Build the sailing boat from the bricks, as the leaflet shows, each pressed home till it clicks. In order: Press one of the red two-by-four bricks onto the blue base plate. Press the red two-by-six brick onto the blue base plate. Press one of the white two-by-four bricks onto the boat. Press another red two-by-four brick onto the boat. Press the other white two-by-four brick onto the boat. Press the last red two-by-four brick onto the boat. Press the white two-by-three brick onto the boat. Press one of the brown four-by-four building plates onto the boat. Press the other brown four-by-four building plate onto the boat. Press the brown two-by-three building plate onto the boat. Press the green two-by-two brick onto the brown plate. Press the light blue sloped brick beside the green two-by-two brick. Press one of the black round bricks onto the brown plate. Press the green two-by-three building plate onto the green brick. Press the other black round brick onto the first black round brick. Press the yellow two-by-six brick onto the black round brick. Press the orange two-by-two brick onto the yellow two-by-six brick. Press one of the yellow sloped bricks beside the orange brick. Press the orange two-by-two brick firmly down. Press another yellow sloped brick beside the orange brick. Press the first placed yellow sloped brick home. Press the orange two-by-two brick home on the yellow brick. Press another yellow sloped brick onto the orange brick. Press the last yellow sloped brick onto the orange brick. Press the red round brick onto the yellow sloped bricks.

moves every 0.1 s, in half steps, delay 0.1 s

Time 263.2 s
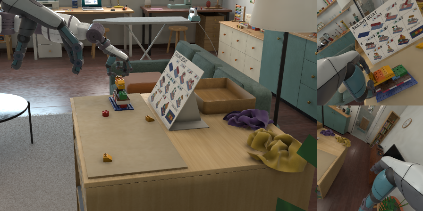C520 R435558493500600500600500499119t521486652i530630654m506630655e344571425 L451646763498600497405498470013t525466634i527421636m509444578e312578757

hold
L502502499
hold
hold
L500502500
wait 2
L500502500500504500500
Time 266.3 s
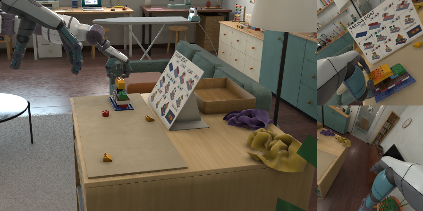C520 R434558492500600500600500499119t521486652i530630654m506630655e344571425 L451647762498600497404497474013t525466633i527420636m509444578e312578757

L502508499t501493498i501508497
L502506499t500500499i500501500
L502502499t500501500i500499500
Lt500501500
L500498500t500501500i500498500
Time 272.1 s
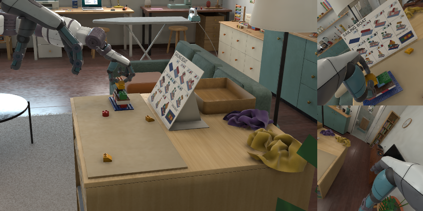C520 R435558492500600500600500499119t521486652i530630654m506630655e344571425 L455647746501600499404501473013t525466634i527421636m509445579e315578756

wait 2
L498512507
L497516508
L498520510
L498522510
L498522510
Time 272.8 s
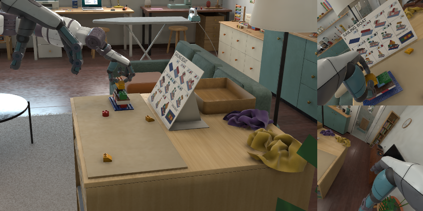C520 R434558492500600500600500499119t521486652i530630654m506630655e344571425 L455647746502600499404501473013t526467634i527421636m509445579e315578756

hold
L498518507
L498514507
L500512506
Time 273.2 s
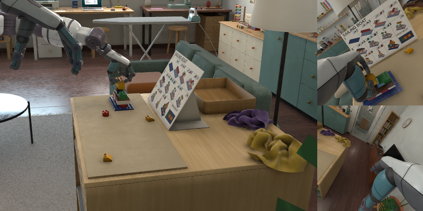C520 R434558492500600500600500499119t521486652i530630654m506630655e344571425 L455648746501600499404501473013t526466634i527421636m509445579e315579756

hold
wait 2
L498510504t500492497i501509496
L498506504t500500499i500501500
L500504503t500501500i500499500
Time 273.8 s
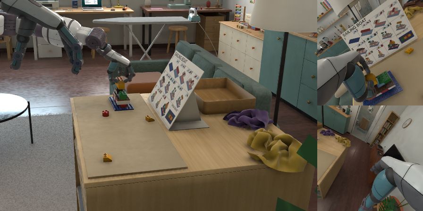C520 R435558492500600500600500499119t521486652i530630654m506630655e344571425 L455647746501600499404501473013t526467634i527421636m509445579e315579756

L498502501
L500500500t500502500i500498500
L498498501i500498500
L500496503t500505500i499494500m500500501
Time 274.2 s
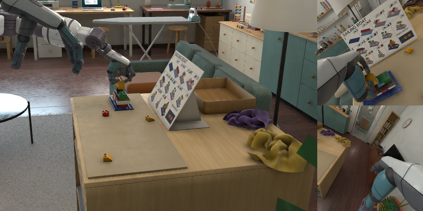C520 R435558493500600500600500499119t521486652i530630654m506630655e344571425 L455647746501600499404501473016t526469633i527419636m509445579e315578756

L498492504t499505500i498492500m500501506
L496490514t499503500m500500507
L491492524t499500500i499498500m500500507
L489496530m500500507
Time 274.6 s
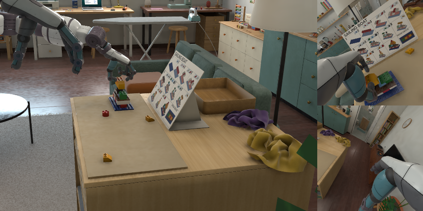C520 R435558493500600500600500499119t521486652i530630654m506630655e344571425 L454645749501600499404501473024t525473633i525411636m509445586e314578756

L489502530m500501506
L491508524m500500504
L495510515m500500502
L498508504
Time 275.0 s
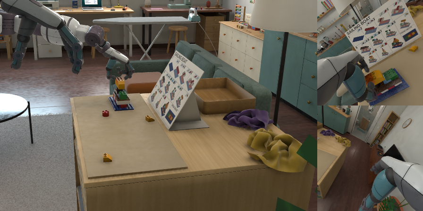C520 R435558493500600500600500499119t521486652i530630654m506630655e344571425 L452647754501600499404501473023t524472633i525412636m509446592e312578757

hold
hold
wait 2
Lt500496500i501504500
Lt500493500i501508500
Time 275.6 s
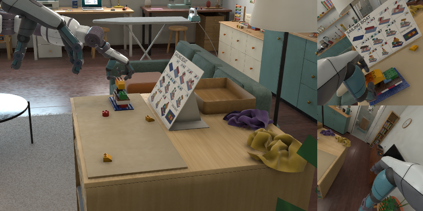C520 R435558493500600500600500499119t521486652i530630654m506630655e344571425 L452647754501600499404501473022t524472633i525412636m509446592e312578757

Lt500490500i501510500
Lt499491500i500506500
Lt500499500i500501499
Lt500501498i501505497m500500499
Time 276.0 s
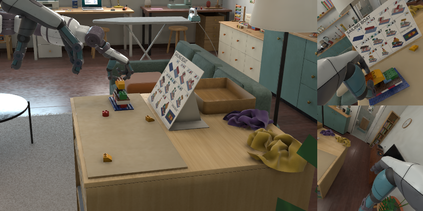C520 R435558493500600500600500499119t521486652i530630654m506630655e344571425 L452647754501600499404501473012t524465635i526419637m509446592e312578757

L501504502t500502498i501505497m500500497
Lt500499498i501506498
Lm500500497
Lt500497499
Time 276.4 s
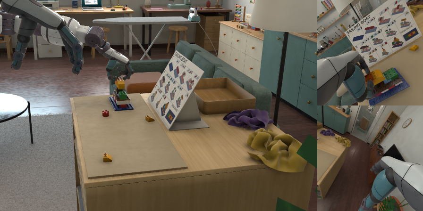C520 R435558493500600500600500499119t521486652i530630654m506630655e344571425 L453647754501600499404501473013t524467633i526420635m509446590e313578757

Lt500497499m500500498
Li501506498
Lt500496498i501507498m500500498
hold
hold
Lt500495498i501509497m500500499
hold
Lt501493497i502510496m500500498
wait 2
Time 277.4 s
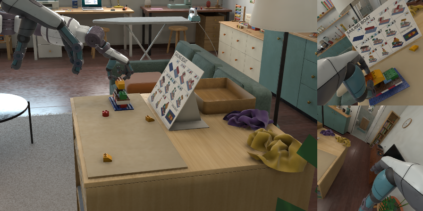C520 R435558493500600500600500499119t521486652i530630654m506630655e344571425 L453647754501600499404501473013t525466633i526420636m509446584e312578757

Lt501492496i502511495m500500498
hold
Lt501491496i502512495
hold
Lt501490495i502513494m500499499
L498506501
L498512501t501488495i502514494m500499498
L498516501
L498520501t501487495i502515493m500500498
hold
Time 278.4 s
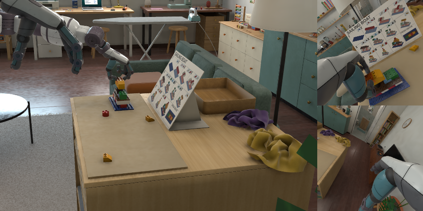C520 R434558492500600500600500499119t521486652i530630654m506630655e344571425 L453647754502600499404501473013t525466633i526420636m509444581e312578757

hold
L498514501t501487495i503516493m500500499
L498512501
hold
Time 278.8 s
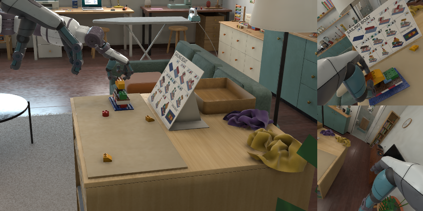C520 R434558492500600500600500499119t521486652i530630654m506630655e344571425 L453647754501600499404501473013t525466633i526420635m509444579e312578757

hold
L500508500t501490496i502512495
L500506500t500497499i500504499
L500504500t500501500i499500500
L500502500i500499500
L500498500t500502500i500499500
L500490500500498500500t500502500i500499500
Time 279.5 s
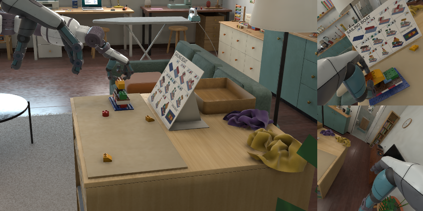C520 R435558493500600500600500499119t521486652i530630654m506630655e344571425 L453647754501600499404501473015t525467633i526419635m509444579e312578757

L502476499t500503500i500497500
L503464495500496500500t500505500i499493500m500501504
L511462485500488500500m500501508
L519468473500476500500t500502501m500502509
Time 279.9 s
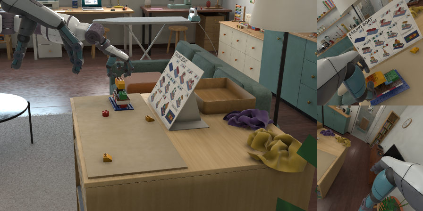C520 R435558493500600500600500499119t521486652i530630654m506630655e344571425 L453641753501600499405501469022t525472633i525413636m509446583e313577757

L531482454501462502500m500500508
L542492439501450502500t500499500m500500506e566508485
L550500430503440500500
L553498427503436500500
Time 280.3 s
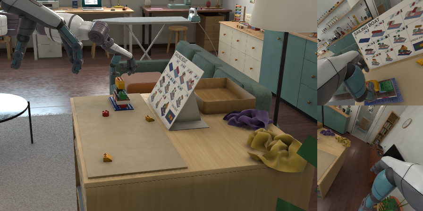C520 R435558493500600500600500499119t521486652i530630654m506630655e344571425 L460638742501600499419500441022t524472633i525412636m509446592e325579754

L552502423503436500500
L553500424501436502500
L552500423501434502500e629516438
L555500423503434503500e632510427
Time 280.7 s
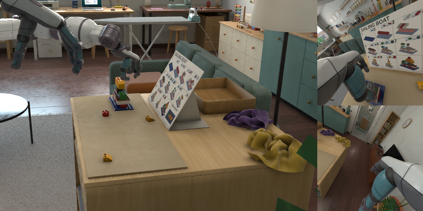C520 R435558493500600500600500499119t521486652i530630654m506630655e344571425 L470638728502600498453499412022t524472633i525412636m509446592e347583745

L553504421503436503500
L553512421503436503500
L550532424503434503500m500500501
L550556424503434503500
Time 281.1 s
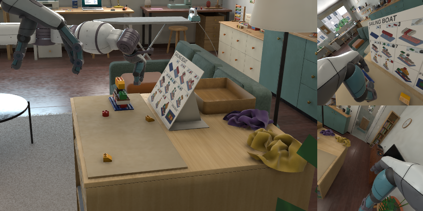C520 R435558493500600500600500499119t521486652i530630654m506630655e344571425 L481640713501600499496499400022t524472633i525412636m509446592e371587728

L552578425501436502500
L550588427503440500500e595544374
L541586438503448500500e579538383
L532570451503458500500
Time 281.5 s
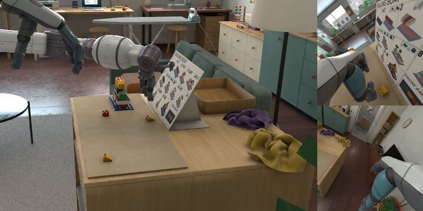C520 R435558493500600500600500499119t521486652i530630654m506630655e344571425 L490656699500600499536499407022t524471633i525412636m509446593e390595704

L517548471501474502500
L508524485500488500500
L503506497
hold
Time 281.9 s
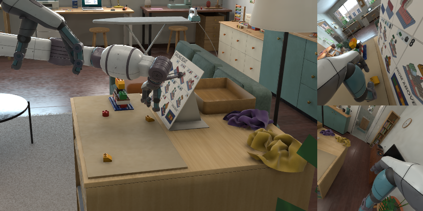C520 R435558493500600500600500499119t521486652i530630654m506630655e344571425 L493663695500600500548500412022t524471633i525412636m509446593e395598695

L500502500
hold
hold
hold
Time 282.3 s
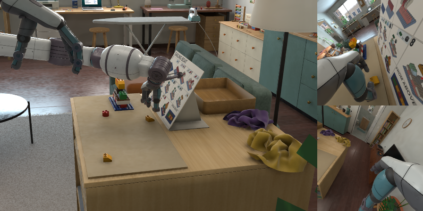C520 R435558493500600500600500499119t521486652i530630654m506630655e344571425 L493663694500600500547500412022t524471633i525412636m509446593e395599695

L498504501500498500500
L498510501
L497526505
L498538507
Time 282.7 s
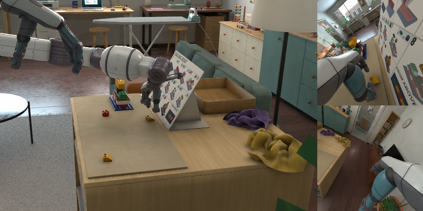C520 R435558493500600500600500499119t521486652i530630654m506630655e344571425 L493665695500600500548500412022t524471633i525412636m509446593e395600694

L498548507502498499500
L500544503
L498532501
L498520501
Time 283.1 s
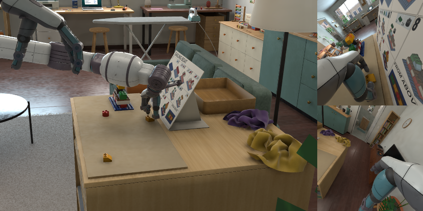C520 R435558493500600500600500499119t521486652i530630654m506630655e344571425 L492674696500600500549500413022t524471633i525412636m509446593e394604693

hold
hold
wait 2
Lt500499500i501502499
Lt500495500i501506500
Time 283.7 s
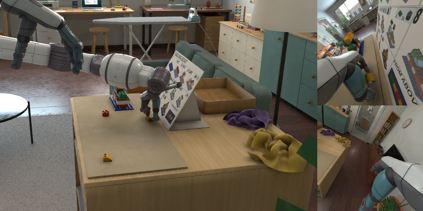C520 R435558493500600500600500499119t521486652i530630654m506630655e344571425 L492675696501600500549500413022t524471633i525412635m509446593e394604693

Lt500492500i501509500
Lt500489500i501510500
Li501505500
Lt500502499i500503498m500500499
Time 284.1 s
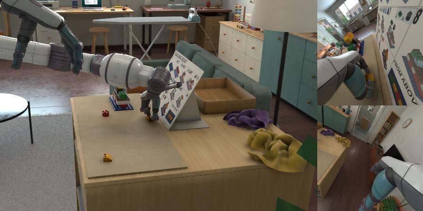C520 R435558493500600500600500499119t521486652i530630654m506630655e344571425 L492674696501600500549500413012t524465634i526419637m509446593e394604693

Lt500497496i501509495m500500497
Lt501491494i502514493m500501496
Lt501487495m500500496
Lt502485494i503516493m500500496
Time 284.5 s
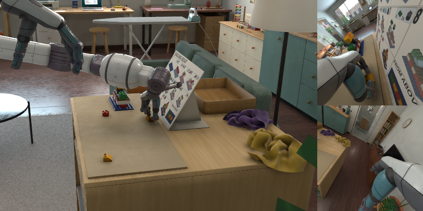C520 R435558493500600500600500499119t521486652i530630654m506630655e344571425 L492675696501600500549500413012t524466633i526420635m509447589e394604693

Lm500500496
L500496500m500500496
L498486501500502500500m500500496
L494464508500510500500
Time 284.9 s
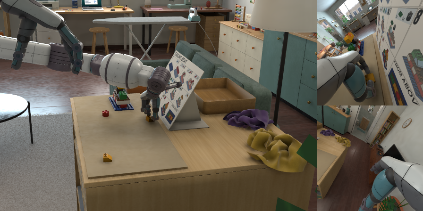C520 R435558493500600500600500499119t521486652i530630654m506630655e344571425 L492674696501600500549500413012t525466634i526421635m509446584e394604694

L487440519500518500500m500500496e481466554
L475418535500532500500
L463406549498546501500
L453400562500556503500m500498498
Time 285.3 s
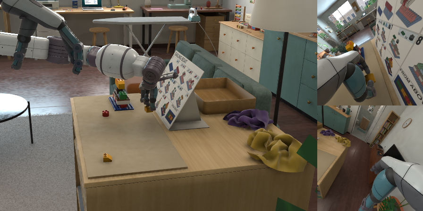C520 R435558492500600500600500499119t521486652i530630654m506630655e344571425 L488659702501600501530500404012t525467634i526421635m509446580e386596709

L450402568498562501500
L450412570498566501500e395446616
L447430570498568501500e385450609
L447454570498566501500
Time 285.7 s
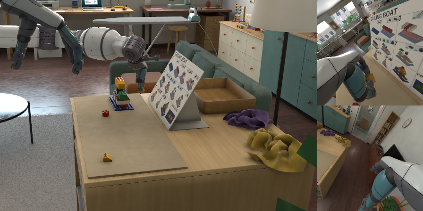C520 R435558493500600500600500499119t521486652i530630654m506630655e344571425 L478641715501600501485501401013t525467634i526421635m509444579e366586732

L449476572497566500500
L449492572497566500500
L449498572497568500500
L449500572497568500500
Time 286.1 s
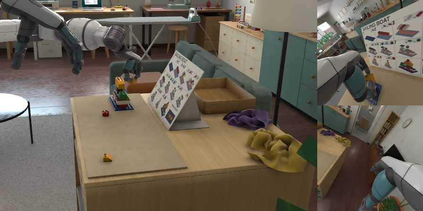C520 R435558493500600500600500499119t521486652i530630654m506630655e344571425 L468638729500600501443501418013t525467634i526421635m509444579e342582747

L449500572497566497500
L450498570497564497500
L452502569496562498500
L459502560497554500500
